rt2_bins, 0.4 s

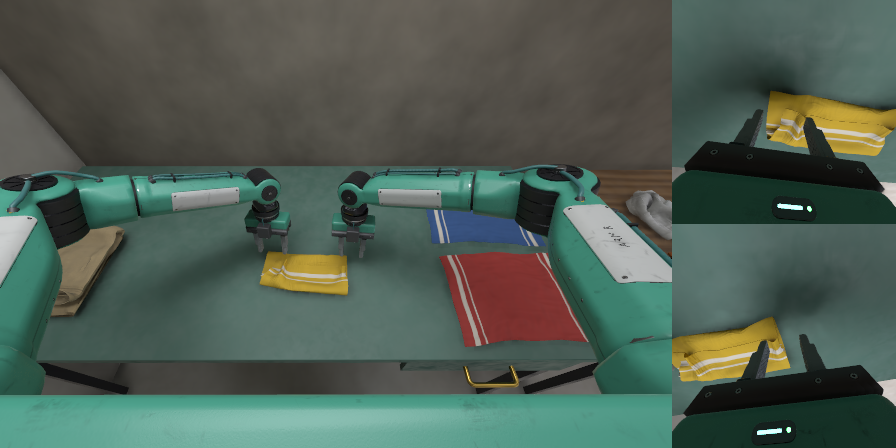R 565 -45 860, -20 2 -98, -9 -100 0, 45. L 579 183 858, -19 2 -98, -10 -99 0, 60. Base. Head 0 50. Camera 130 0 1505, 64 0 -77, 0 -100 0

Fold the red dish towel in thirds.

0 136 127 144 129 137 128 150 137 124 144 129 136 128 115 128 128 128 128 128
